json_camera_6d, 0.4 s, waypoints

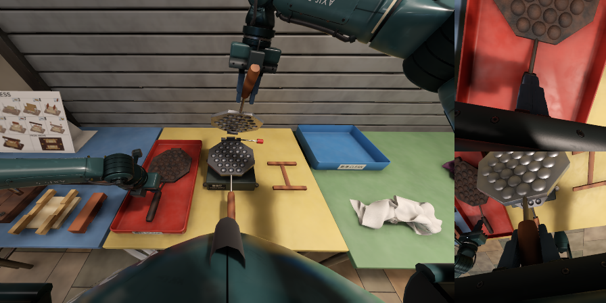R 50 -146 417, -12 77 63, 99 10 8, 26. L -270 140 561, 0 47 88, 100 2 0, 0. Base. Head 0 45. Camera 567, 0 -71 -70
{"right": {"position": [0.050, -0.146, 0.417], "rotation": [0.004, -0.635, 0.772, 0.992, 0.099, 0.076], "gripper": 0.026}, "left": {"position": [-0.270, 0.140, 0.561], "rotation": [0.016, -0.883, 0.469, 1.000, 0.016, -0.004], "gripper": 0.000}, "base": [0.000, 0.000, 0.000], "head": [0.000, 0.781]}

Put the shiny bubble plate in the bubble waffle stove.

{"right": {"position": [0.051, -0.155, 0.407], "rotation": [0.002, -0.642, 0.767, 0.994, 0.081, 0.066], "gripper": 0.020}, "left": {"position": [-0.269, 0.113, 0.533], "rotation": [0.016, -0.883, 0.468, 1.000, 0.016, -0.004], "gripper": 0.044}, "base": [0.000, 0.000, 0.000], "head": [-0.002, 0.778]}
